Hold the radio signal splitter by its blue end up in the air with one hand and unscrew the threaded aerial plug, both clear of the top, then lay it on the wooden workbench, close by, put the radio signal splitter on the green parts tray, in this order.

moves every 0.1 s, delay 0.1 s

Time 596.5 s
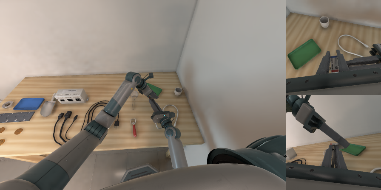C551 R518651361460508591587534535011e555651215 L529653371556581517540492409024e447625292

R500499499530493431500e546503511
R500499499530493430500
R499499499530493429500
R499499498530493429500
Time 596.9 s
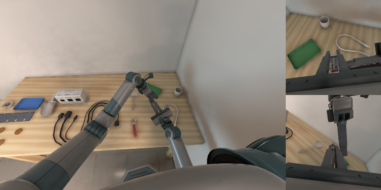C551 R518651361460509591581456539011e567652217 L529653371556581517540491409024e446625292

R499499498531493429500e534500514
R499499498529493433500
R499499499521495451500
R499499499511497475510
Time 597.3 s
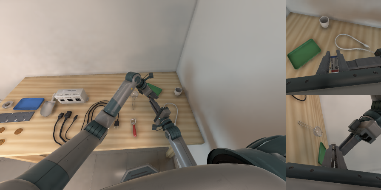C551 R518651361461509592523405519011e577652220 L529653371556581517540491409024e446625292

R499499499496500509508
R498499498484503538500
R499498499476505557500e479501493
R499498499472506566500
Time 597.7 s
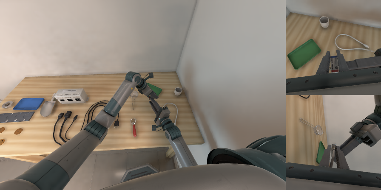C551 R518651361460509591531408522019e578652221 L529653371556581517540491409024e446625292

R500499499470506569500
R500499499470506570500
R499499498470506570500e463500491
R499499499470507570500
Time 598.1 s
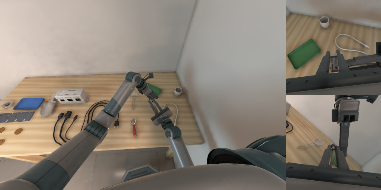C551 R518651361460509591584463540019e569652218 L529653371556581517540491409024e446625292

R499499499470507570500e453497492
R499498499472506567500e459497495
R499498498479505550500e474498497
R500499498489502526481e486499499
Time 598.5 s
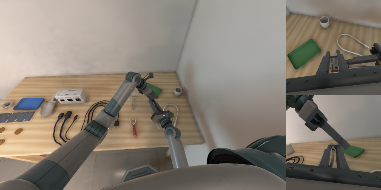C551 R518651361460508591585542533019e556651215 L529653371556581517540491409024e447625292

R500499499504499491500e500501501
R500499499516497462500
R500499499525495443500
R500499499529494434500
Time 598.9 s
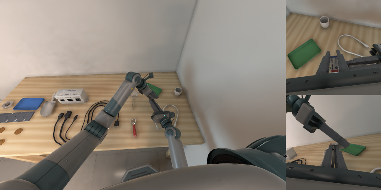C551 R518651361460508591587534535011e555651215 L529653371556581517540491409024e447625292

R500499499530494431500
R500499499530494430500e542501512
R499499498530493429500
R499499498530493429500
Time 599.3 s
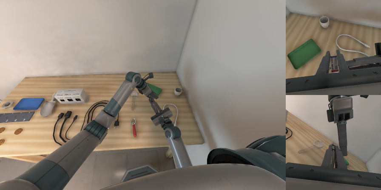C551 R518651361461509592581456539011e566652217 L529653371556581517540492409024e446625292

R499499498530493429500
R499499499529493433500
R499499499521495451500
R499499499512497471500
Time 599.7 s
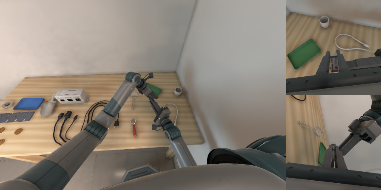C551 R518651361461508592524405519011e577652220 L529653371556581517540491409024e446625292

hold
hold
hold
hold
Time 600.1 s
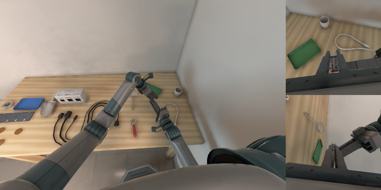C551 R518651361461509592507401512011e579652222 L529653371556581517540491409024e446625292

hold
R499499499491501521510
R499499499482503543508
R499498499475505560500
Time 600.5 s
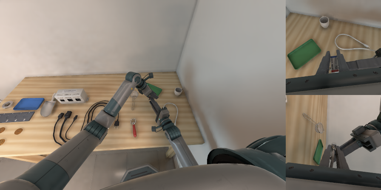C551 R518651361461509591516403516020e579652222 L529653371556581517540491409024e446625292

R500497499472506567500
R500497499470506569500e471501492
R500498499470506570500
R500498499470506570500
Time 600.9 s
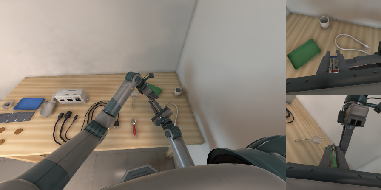C551 R519651361460509591574445538019e571652219 L529653371556581517540491409024e447625292

R500498499470507570500e457499492
R500497499470507570500
R500497499472506567500e458498495
R500497499479505549500e471498498
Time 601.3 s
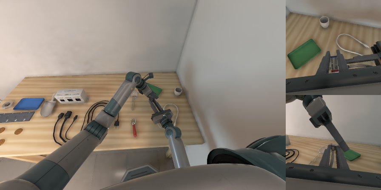C551 R519650361460509591590524537019e560652216 L529653371556581517540491409024e446625292

R500498499489502526481e485499500
R500498499503500495500e497500501
R499499498514497470500
R499499498521496452500
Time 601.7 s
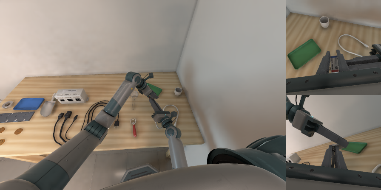C551 R519650361460508591583545533011e554651215 L529653371556581517540491409024e447625292

R498499497524495444500
R498499497525495442500
R498499497525495442500
R498499497525494442500
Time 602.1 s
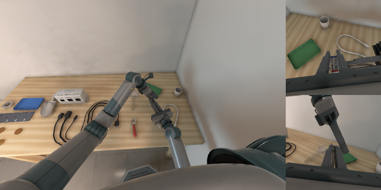C551 R518650361460508591591489540011e561652216 L529653371556581517540491409024e446625292

R498499496525494441500e534500509
R498500496525494441500e532500509
R498500496525494441500e530499509
R499501496525494441500e528499509
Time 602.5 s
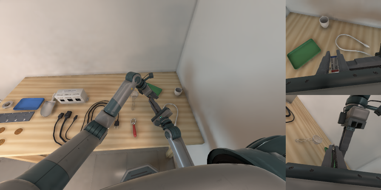C551 R518650360461509591561428533011e571652218 L529653371556581517540491409024e446625292

R499501496524495444500e525498508
R499501496518496459500e519499506
hold
hold
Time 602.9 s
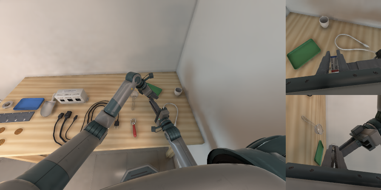C551 R518651360461508592512402514011e578651220 L529653371556581517540491409024e446625291

hold
hold
hold
hold
hold
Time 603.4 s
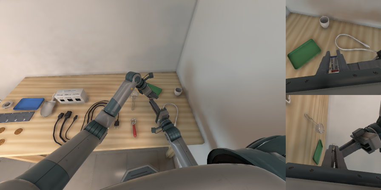C551 R518651359460508591507401512011e580651221 L529653371556581517540491409024e446625292

R501498496
R502498493
R503498490497501503500
R504498489495501507500 L499498499
R503498488491503512500 L500497504501498499500
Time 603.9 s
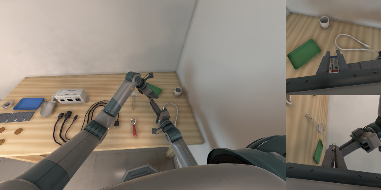C551 R519650358461509591509401514011e580651219 L529653371556581517540491409024e446625292

R503499488488503516500 L500496510502496499500
R501499489486504519500 L501494520503492499500
R500499490486504520500 L501492527503490499500
R499499493486504520500 L502492532504488499500e506489510
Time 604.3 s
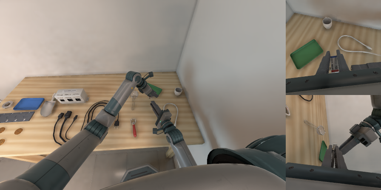C551 R520650355462514591526407525011e577650215 L529652375556580521544492411024e447624292

R497499495485504520500 L502491534504488498500e502487512
R495499497485504520500 L502492534505487498500e502487512
R494499499485504520500 L502492534505487498500e501486513
R493499500485505520500 L502492535505487498500e500483515
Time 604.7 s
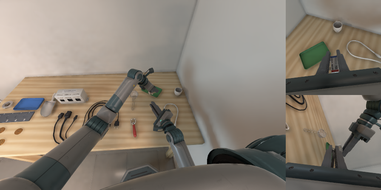C551 R519651353462520590546420538011e571650213 L530650385554578531555495417024e448621295

R492499502486505520500 L501493535504487499500e499481516
R492499503485505520500 L501493535504487498500e499479517
R491500504485504520500 L501494534504487498500e500479517
R491501505485504520500 L501494534504487498500e501478516
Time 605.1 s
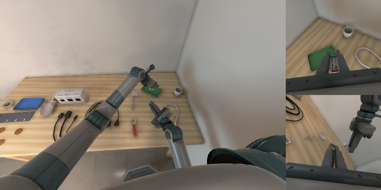C551 R517651354462526588564438546011e562651213 L531648397550576542566497425024e448615300

R491501506485504520500 L501495534505487499500e504477516
R490501506486504520500e474503515 L501495534505487499500e507476516
R491502506485504519500e482503516 L501496533505488498500e509476515
R491502505485504519500e491504518 L501496531504489498500e510476515
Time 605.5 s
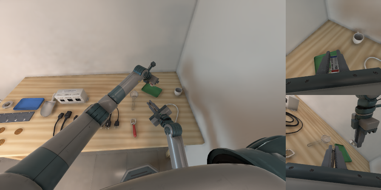C551 R514651356459532586577462551011e553652216 L531648408545573551576499435024e449609305

R493503505485504519500e498504519 L500497527503490499500e510477513
R494503505487504518500e497504517 L500497521503492499500e509480511
R495503504488504516500e495503514 L499497515502494499500e507485508
R496502502490503513500e496502511 L499498508502496499500e504490505
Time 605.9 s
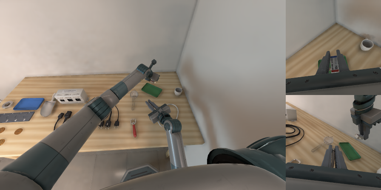C551 R512653358456536582584486552011e551653221 L531647416540571558582500443024e452602309

R497501501493502510500e500502509 Le503494503
hold
R499500500498501503500
hold
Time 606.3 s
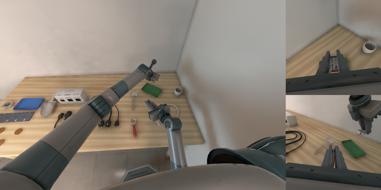C551 R511653359454537580586499550011e551653224 L532647418539570560584500445024e453600310

R499499499
hold
hold
hold
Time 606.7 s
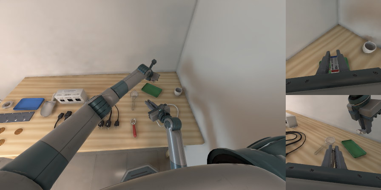C551 R511653359454538580587500550011e550653224 L532647418539570560584500445024e452600310

hold
L499498499
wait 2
R500501499 L499500498
R500507499e503509503 L499506498e502507501
R500515499e503518503 L499514498e502515501
R499525499e503525502 L499524498e502523501
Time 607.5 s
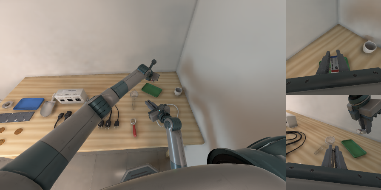C551 R511654359454538580587500550011e551653224 L531647418539570560584500445024e453599310

R499530499e502528501 L499530499e503527500
R499532499e501528500 L499532499500500500500e503528500
R499530498e500528501 L500530498e503528500
R500528498e499529502 L500526498e502527501
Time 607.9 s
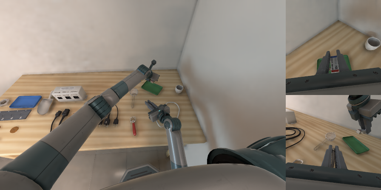C551 R511655359454538580587500550011e552652224 L531649418539570560584500445024e453599310

R500528498e499529502 L500527498e502528501
R500528499e499530502 L499527499e502528501
R499527499e499530503 L499527499e502528501
R499523499e498530504 L499523499e500527501
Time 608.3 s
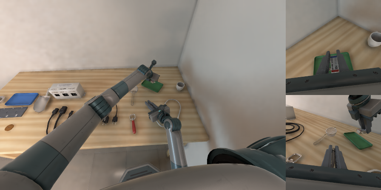C551 R511655359454538580587500550011e551652223 L531649418539570560584500445024e453599310

R499516499e498525504 L499515498e500521502
Re498516504 L499507498
hold
hold
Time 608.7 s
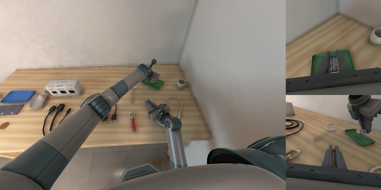C551 R511653359454538580587500550011e551653224 L531647418539570560584500445024e452599310

hold
hold
R500503499
R500505499500499501500
R500507499
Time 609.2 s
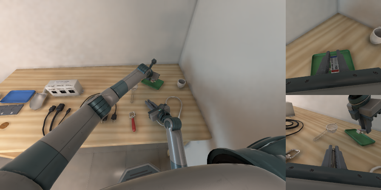C551 R511653359454538580587500550011e551653224 L531647418539570560584500445024e452599310

R500505499
R500504499500500500500
R499502499500500500523
hold
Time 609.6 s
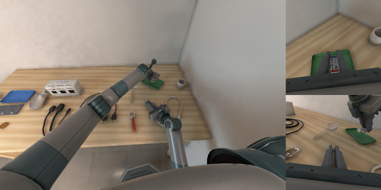C551 R511655359453537580586500551011e553653224 L531647418539570560584500445024e452600310

R499499499
hold
hold
hold
R499493499 L499503499
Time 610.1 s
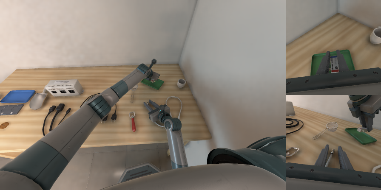C551 R511656359453537580586501550034e553653224 L531647418539570560584500445024e452600310

R500486498 L499507499
R500475498501500500500 L499513498
R501465498502500501500 L499516498
R503453498504500502500 L499516498
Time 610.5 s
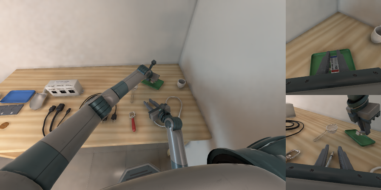C551 R511651359453537580586500551034e551653224 L531649418539570560584500445024e453600310

R505445497506500503500e499501511 L499513499
R507446497508500504500e503501509 L499509499
R507453496508500504500e505501506 L499506498
R505468497506500504500e504501503
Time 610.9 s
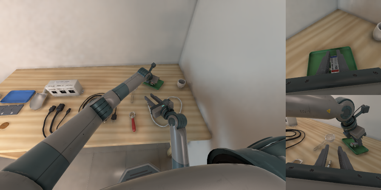C551 R513636358452531582586500550034e550654227 L531654418539570560584500445024e454602309

Re502501502 L499501498
R500492498502500501500
hold
hold
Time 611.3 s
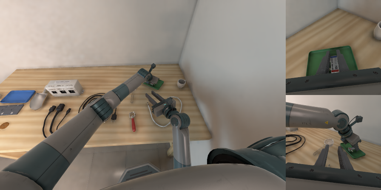C551 R514630358451526583586500550034e551654228 L531655418539570560584500445024e454602309

hold
hold
L499499499499500500514
hold
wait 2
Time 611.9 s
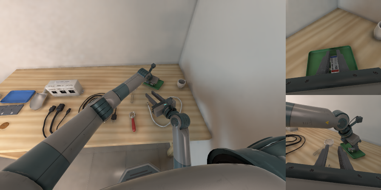C551 R514630358451526583586500550034e551654228 L531655418539570559584500445024e455602309

hold
hold
L499497498
L499492498
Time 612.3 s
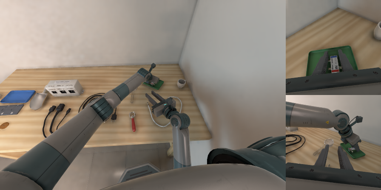C551 R514630358451526583586500550034e551654228 L531655418539570559584500445038e455601309

L499485497
L497474495
L494463491
L489454483
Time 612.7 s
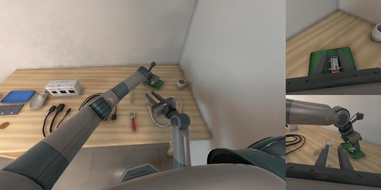C551 R514630358451526583586500550034e551654228 L531651417539570559584500446038e453601309

L485449476
L483453473
L483460474
L488474481500500500500
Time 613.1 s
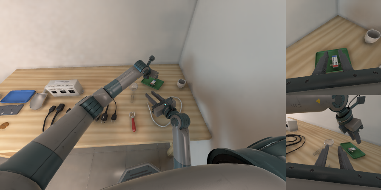C551 R514630358451526583586500551034e551654228 L527636411539570560584500446038e443601310

hold
hold
hold
L499498498
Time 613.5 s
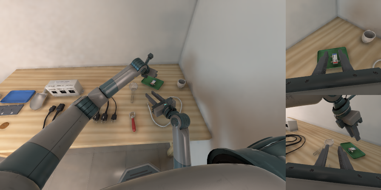C551 R514630358451526583586500550034e551654228 L524631407539570560584500446038e438601310

hold
hold
hold
hold
hold
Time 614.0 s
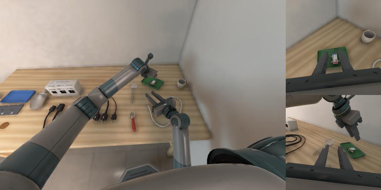C551 R514630358451526583586500550034e551654228 L524631407539570560584500446038e437601310

hold
hold
hold
hold
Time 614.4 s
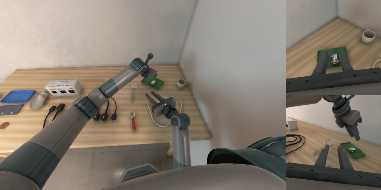C551 R514630358451526583586500550034e551654228 L524631407539570560584500446038e437601310

hold
hold
hold
hold
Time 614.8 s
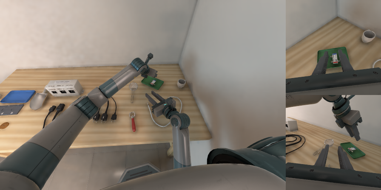C551 R514630358451526583586500550034e551654228 L524631407539570560584500446038e437601310

done
